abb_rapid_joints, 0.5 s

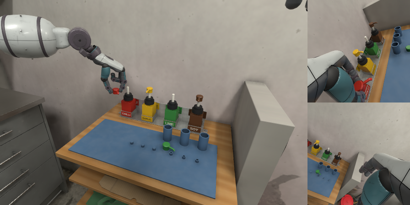R joints 130 70 -52 122 -88 108 -130, 520 -330 509, 0 0 -100, 100 0 0, 119, tips 21 -14 152, 30 130 154, 6 130 155. L joints 125 52 -98 95 92 -51 4, 816 210 182, 1 0 -100, -78 63 0, 11, tips 22 -37 153, 23 -81 154, 9 -56 79. Torso joints 451. Camera 255 -270 472, 80 40 -44, 46 -89 2
T_ROB_R: MoveAbsJ [130.4,69.7,-52.2,122.0,-87.9,108.0,-129.9], vmax, fine, tool0;
T_ROB_R: g_MoveTo 119.0;
T_ROB_R: Set_thumb [21.3,-13.6,151.9];
T_ROB_R: Set_index [29.9,129.6,153.6];
T_ROB_R: Set_middle [5.8,130.3,154.5];
T_ROB_L: MoveAbsJ [124.5,52.4,-98.3,94.8,92.4,-50.9,4.0], vmax, fine, tool0;
T_ROB_L: g_MoveTo 11.2;
T_ROB_L: Set_thumb [21.7,-36.8,152.6];
T_ROB_L: Set_index [23.0,-81.0,154.4];
T_ROB_L: Set_middle [8.9,-55.7,79.1];
Set_torso [451.3];

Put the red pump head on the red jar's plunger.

T_ROB_R: MoveAbsJ [130.5,69.7,-52.1,121.9,-87.8,108.0,-130.0], vmax, fine, tool0;
T_ROB_R: Set_thumb [21.2,-13.5,151.9];
T_ROB_R: Set_index [30.0,129.5,153.6];
T_ROB_L: MoveAbsJ [116.0,38.2,-83.3,63.4,116.7,-72.4,-53.8], vmax, fine, tool0;
T_ROB_L: g_MoveTo 0.0;
T_ROB_L: Set_thumb [22.3,-45.0,150.6];
T_ROB_L: Set_index [23.9,-72.7,152.2];
T_ROB_L: Set_middle [8.9,-55.0,79.7];
Set_torso [450.4];
